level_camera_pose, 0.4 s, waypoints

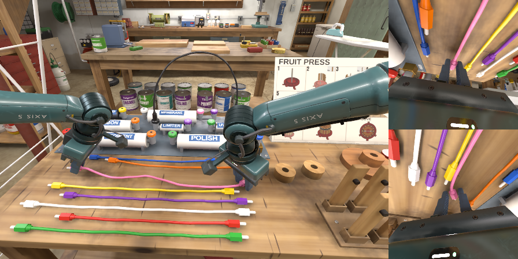R 133 385 332, 21 96 17, -60 0 80, 24. L -331 371 375, -50 87 0, -4 -2 -100, 16. Base. Head 2 33. Camera 404, 0 55 84, 100 0 0
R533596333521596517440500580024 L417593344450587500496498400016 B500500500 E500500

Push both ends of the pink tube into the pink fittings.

R533596333521596516440500580000 L417593344450587500496498400000
